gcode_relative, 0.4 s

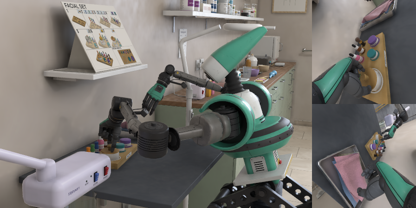R 604 -322 907, 44 -11 -89, -11 98 -18, 36, tips 15 21 124, 21 72 125, 4 73 125, -12 72 122, -27 75 109. L 572 165 850, 13 11 -99, -66 75 0, 29, tips 15 -16 124, 15 -77 125, 6 -43 74, -10 -40 66, -22 -39 59. Base. Camera -240 1652 1343, 38 -91 -18, -92 -39 2

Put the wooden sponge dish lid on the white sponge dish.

T1 G91 G1 X0.0 Y0.0 Z0.0 A0.0 B0.0 C0.0 S36.8
T2 G91 G1 X-15.7 Y-4.6 Z36.5 A0.6 B-0.5 C0.8 S29.6
T2 M100 (index) -0.2 1.0 0.1
